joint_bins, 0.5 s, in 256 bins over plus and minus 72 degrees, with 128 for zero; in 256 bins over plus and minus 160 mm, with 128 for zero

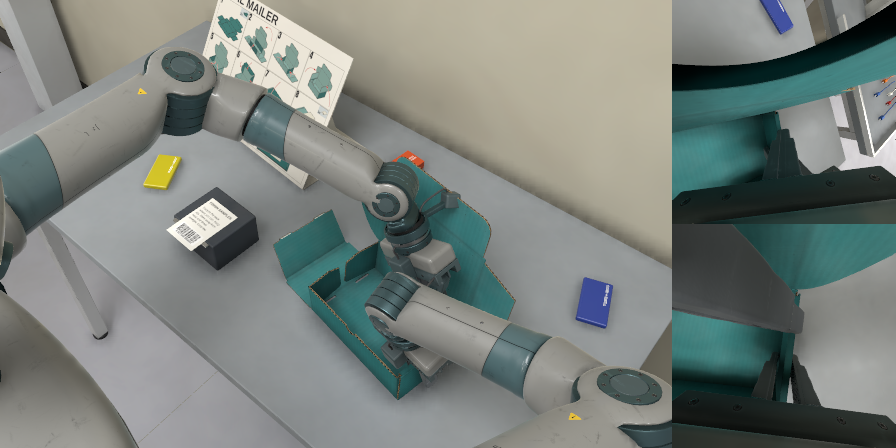R joints 79 25 -111 107 57 -75 102, 578 -108 25, 25 -9 -96, -18 -98 5, 22. L joints 86 14 -109 83 102 -42 52, 632 -109 109, 0 -51 -86, -18 -85 50, 0. Torso joints 780. Base. Camera 70 -372 1038, 49 44 -75, 66 -75 -1

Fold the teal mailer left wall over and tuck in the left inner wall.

128 128 128 128 128 128 128 44 131 132 130 132 130 123 126 0 128 128 128 128
